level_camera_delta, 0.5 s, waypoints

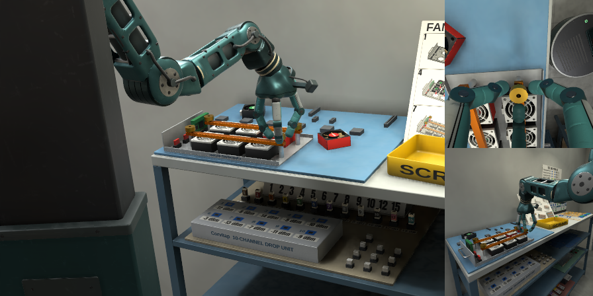R 79 492 1385, -1 100 -1, -91 -1 -41, 32, tips 0 -24 152, 21 12 153, -21 12 152. Base. Camera 1444, -4 35 94, 99 11 0

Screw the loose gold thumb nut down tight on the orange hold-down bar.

R502500499501482499499t500500500i500500500m500500500
